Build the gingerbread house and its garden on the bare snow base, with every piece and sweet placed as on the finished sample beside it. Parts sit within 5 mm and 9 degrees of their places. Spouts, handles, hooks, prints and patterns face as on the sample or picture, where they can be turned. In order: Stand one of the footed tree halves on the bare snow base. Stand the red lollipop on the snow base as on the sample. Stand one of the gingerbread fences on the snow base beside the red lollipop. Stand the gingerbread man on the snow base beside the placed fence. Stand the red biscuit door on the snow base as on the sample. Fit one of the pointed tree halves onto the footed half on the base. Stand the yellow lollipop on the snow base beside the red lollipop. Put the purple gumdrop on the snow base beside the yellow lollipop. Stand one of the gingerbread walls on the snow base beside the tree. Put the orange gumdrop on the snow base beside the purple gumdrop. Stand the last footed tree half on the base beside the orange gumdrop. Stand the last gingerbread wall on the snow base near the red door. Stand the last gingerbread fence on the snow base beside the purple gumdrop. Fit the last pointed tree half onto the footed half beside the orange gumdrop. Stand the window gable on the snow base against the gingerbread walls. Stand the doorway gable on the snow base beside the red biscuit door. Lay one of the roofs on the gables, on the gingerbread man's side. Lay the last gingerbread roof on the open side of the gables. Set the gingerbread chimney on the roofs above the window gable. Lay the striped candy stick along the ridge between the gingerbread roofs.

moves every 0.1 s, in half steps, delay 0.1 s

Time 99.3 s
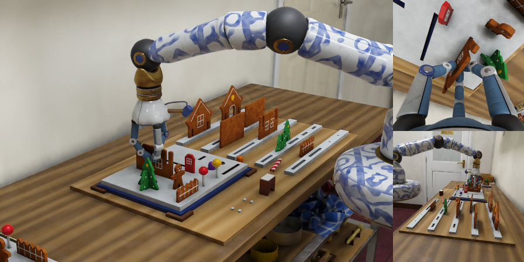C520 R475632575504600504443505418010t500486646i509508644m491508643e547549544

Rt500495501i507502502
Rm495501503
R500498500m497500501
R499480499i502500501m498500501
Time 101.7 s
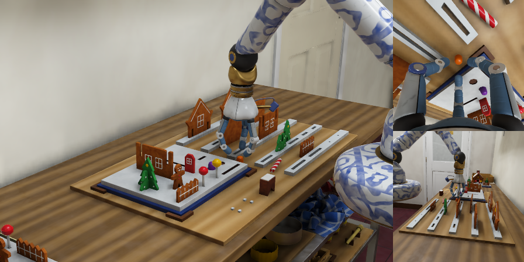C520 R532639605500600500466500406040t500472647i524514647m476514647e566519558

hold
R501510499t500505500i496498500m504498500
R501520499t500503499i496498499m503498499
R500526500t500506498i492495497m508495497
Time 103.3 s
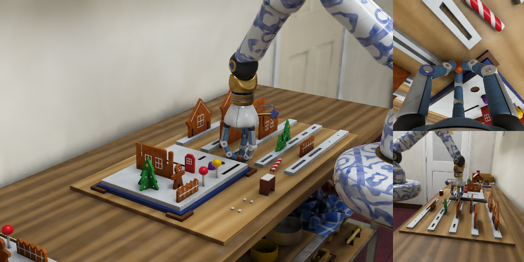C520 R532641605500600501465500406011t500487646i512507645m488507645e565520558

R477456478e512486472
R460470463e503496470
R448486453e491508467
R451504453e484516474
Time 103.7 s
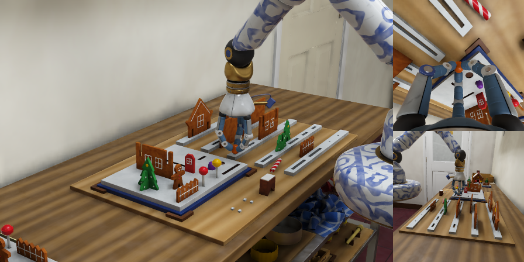C520 R526635599500600501465501406011t500487646i512507645m488507645e566519551

R460514463e481520482
R480512481
R493506493
R500500500499500501500
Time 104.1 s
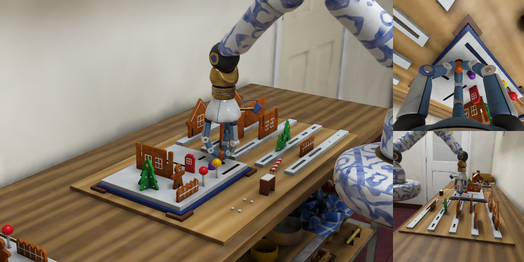C520 R519637593500600501465501406011t500487646i512507645m488507645e563522548

hold
R500500500
hold
hold
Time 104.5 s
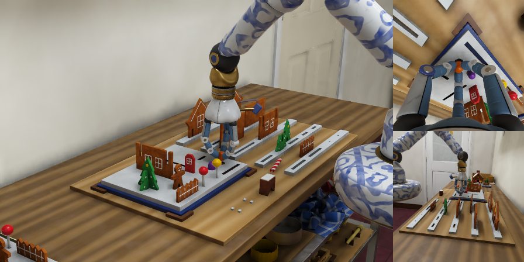C520 R519637593500600500465500406011t500487646i512507645m488507645e563522549

R500502500502500496500
R499504499505500490500
R497504500506498489500
R499504499505498490500
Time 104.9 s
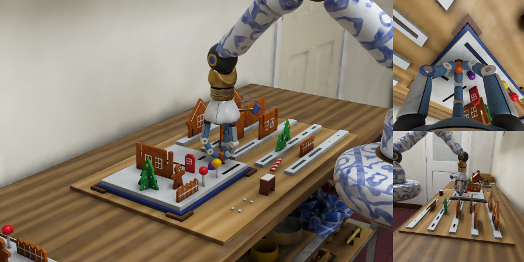C520 R519638592504600502466503406011t500487646i512507645m488507645e561524547

R500506500503500494500
R499508499
R497506500
R497506500
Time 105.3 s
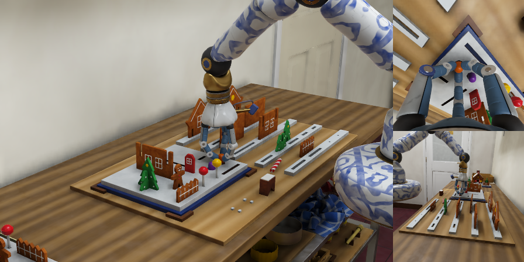C520 R518639592508600504466506406011t500487646i512507645m488507645e560526546

R497506500
R497506500
R500504500
R503504500
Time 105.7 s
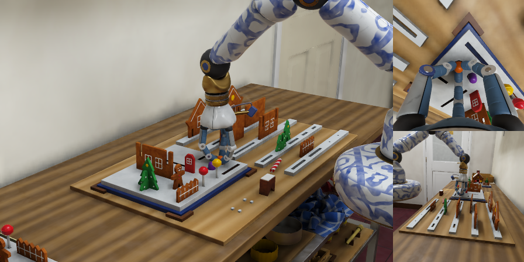C520 R518640593508600504466506406011t500487646i512507645m488507645e559527546

hold
hold
R500500500
hold
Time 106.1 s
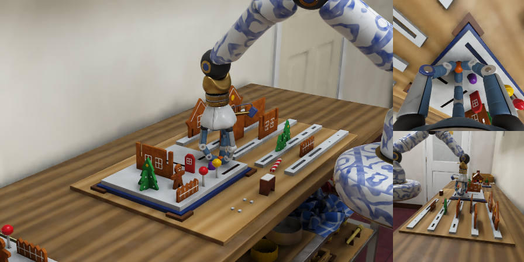C520 R518640592507600504466506406011t500487646i512507645m488507645e559527546

hold
hold
R500500500
hold
hold
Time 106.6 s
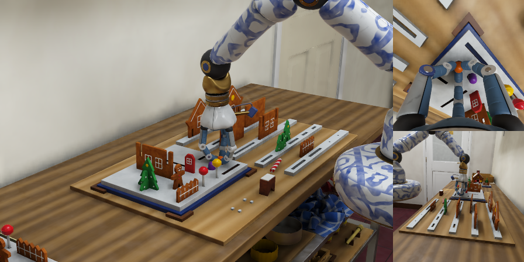C520 R518640592508600504466506406011t500487646i512507645m488507645e559527546

hold
Ri489494494m511494494
Rt500504498i495497498m505497498
R500502500t500499500i500500501m500500501
R500504500i501500500m499500500
Rt500499500i501501500m499501500
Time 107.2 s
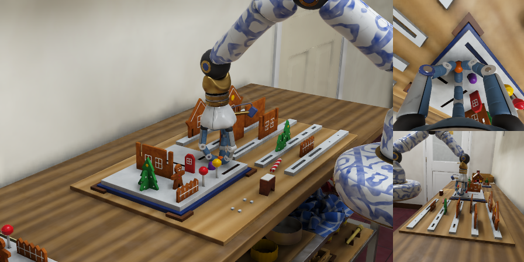C520 R518640592508600504466506406013t500485646i513507646m487507646e559527546

Rt500498499i502501499m498501499
Rt500497500i503502500m497502500
Rt500496500i503503500m496502500
Rt500498500i502502500m496503501
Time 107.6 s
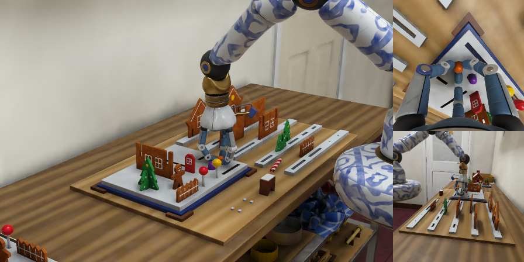C520 R518641592508600504466506406019t500482646i516509646m486508645e559527546

Rm496503501
hold
R500488500m496502501
R500468500t500499500m496502501
R506458503500504500500t500494501i505503501m495503501
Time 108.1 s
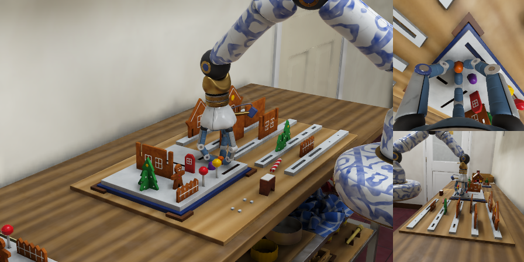C520 R518639592508600504466506406023t500481646i517510646m482511645e561525546

R510464507500510500500t500494501
R515476513500520500500t500495501
R523482519501530501500
R530488524501536501500i501501500
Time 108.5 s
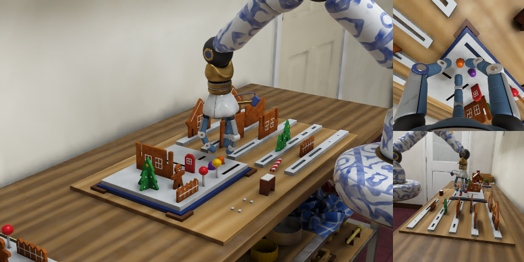C520 R520632594507600503456506410034t500475647i521512647m478513646e564521546

R533492524501538501500t500499500e504494502
R532496525500538500500i501500500e503498500
R530498524500538500500e503498503
R532498525501538501500e503496506
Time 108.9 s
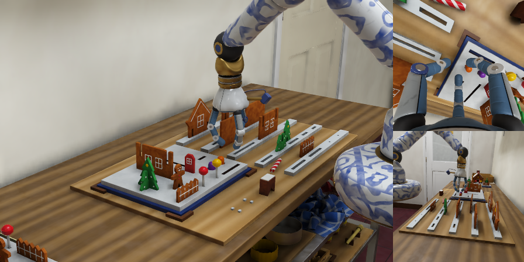C520 R527630600507600502433506426035t500474647i522513647m478513646e565520547

R532498525501536501500e503494506
R532498525501536501500e504496507
R532498525501538501500e504498507
R532498523501538501500e503498506
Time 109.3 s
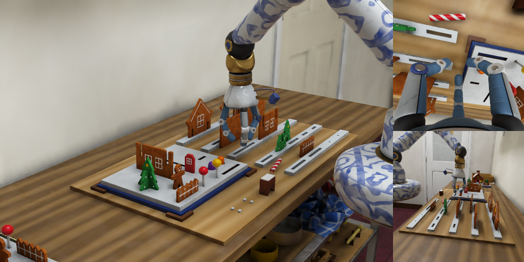C520 R534630605506600501415505447035t500474647i522513647m478513646e566519548

R532498523500538500500e501500507
R532500525500538500500e500500508
R532500525501538501500e500500508
R532500525501536501500e500500508
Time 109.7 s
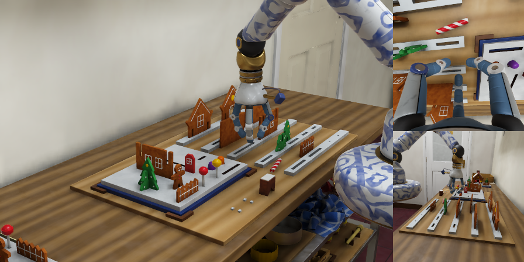C520 R541630610505600500404504473035t500474647i522513647m478513646e566519550

R532498523501536501500e498500510
R530498524501538501500e498500510
R532500525501538501500e497502511
R532500525501538501500e497504511
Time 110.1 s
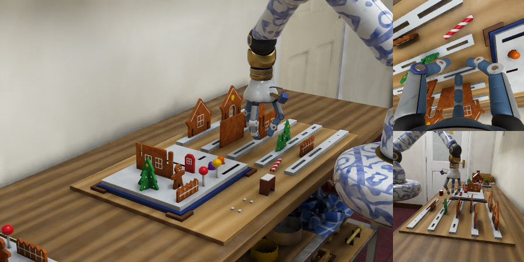C520 R548630615503600500400503501035t500474647i522513647m478513646e566519552

R530498524501538501500e498504513
R532498523500538500500e498504513
R533500524500538500500e497504514
R532500525501536501500e497504514
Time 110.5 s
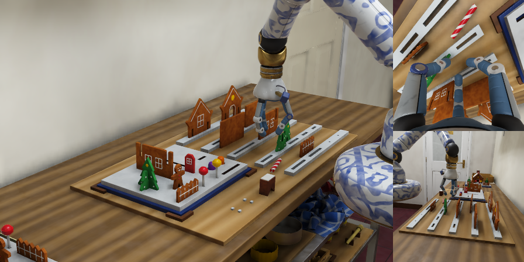C520 R555630620502600499404502529035t500474647i522513647m478513646e565520555

R530500524501536501500e497506514
R529500522501534501500e497506514
R523502519501528501500e497506511
R516500512501518501500e497504508
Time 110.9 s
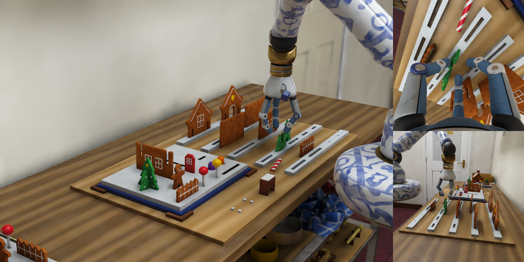C520 R561630625500600500415500553035t500474647i522513647m478513646e565521558

R507500505500508500500
R500500500500502500500
hold
Rt500501500i499500500
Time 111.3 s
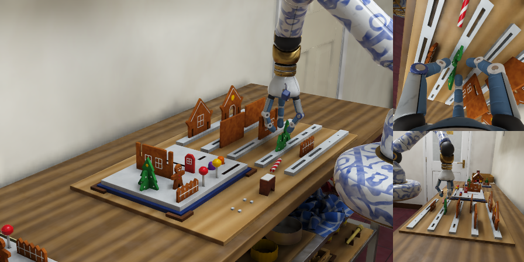C520 R562630626500600500418500558035t500474647i522513647m478513646e564521558

R500506500t500505500i496498500m503498501
R501518501
R501532501500502500500t500504500i496498500m504498500
R500540500t500504498i496497498m504497498
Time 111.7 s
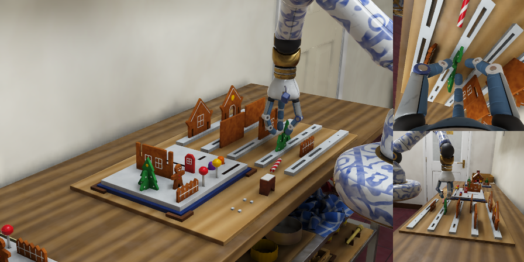C520 R562634626500600500419500558027t500479647i519511647m480511647e563523560

R500542500t500509497i489493495m511493495
R500540500t500504500i496498500m505497500
R500528500m506497502
R500512500t500496502i500501503m500500503
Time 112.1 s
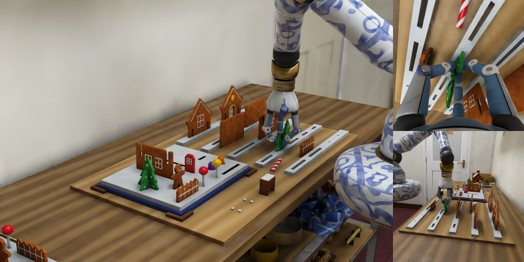C520 R562642626500600500419500558014t500484646i513508645m487507646e560526563

Ri498499501m503498501
Ri496498500
Rt500509497i491494495m511494494
Rt500503500i498499500m501500500
